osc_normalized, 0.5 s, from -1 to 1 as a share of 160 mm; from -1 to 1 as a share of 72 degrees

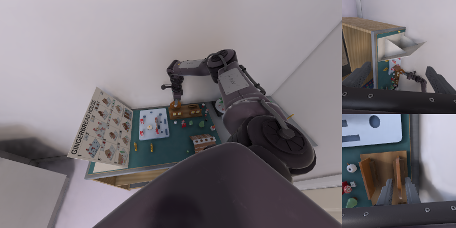R 561 -441 95, 0 0 -100, 86 -50 0, 23. L 262 439 365, 66 -56 -50, 45 -23 86, 110. Base. Head -38 52. Camera 113 -46 716, 48 -38 -79, -61 -79 0

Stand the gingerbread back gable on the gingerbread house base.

[0.002, -0.002, -0.003, 0.000, 0.000, 0.000, 0.95, 0.000, 0.000, 0.000, 0.000, 0.000, 0.000, -1.00, 0.000, 0.000, 0.000, 0.000, 0.000]
